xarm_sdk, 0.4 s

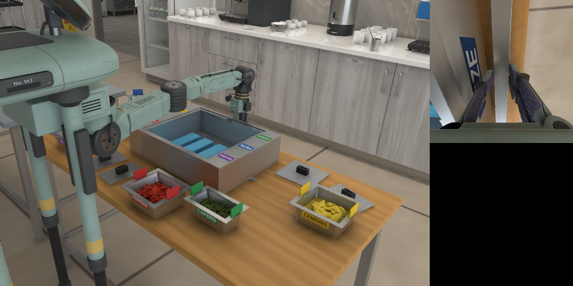R 921 24 48, -9 0 -100, 100 -4 -9, 30. Base. Camera -293 -947 750, 66 60 -44, 68 -73 2
arm.set_servo_cartesian([921.4, 24.1, 47.7, -175.0, 0.2, 87.7])
arm.set_gripper_position(210)
base.move(0.0, 0.0, 0.0)

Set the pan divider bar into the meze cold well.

arm.set_servo_cartesian([920.7, 23.9, 127.5, -176.6, 0.1, 87.6])
arm.set_gripper_position(0)
